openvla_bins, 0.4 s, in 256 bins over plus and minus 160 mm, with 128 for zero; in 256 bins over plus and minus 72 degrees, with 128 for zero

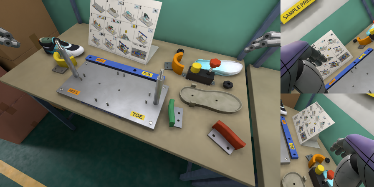R 311 -53 317, -13 36 92, -40 -87 28, 96, tips 15 -22 118, 21 116 118, 4 117 119, -13 118 115. L -310 -63 269, 20 32 93, -54 82 -17, 96, tips 15 12 123, 21 -106 124, 4 -106 125, -13 -107 122. Base. Head 0 54. Camera 495, 0 -58 -81

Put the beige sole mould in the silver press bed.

127 138 184 118 143 149 255 128 132 129 128 127 129 128 127 128 128 128 128 128 128 128 128 128 128 255 128 128 128 128 128 128 128 128 128 128 128 128 128 128 128 128 128
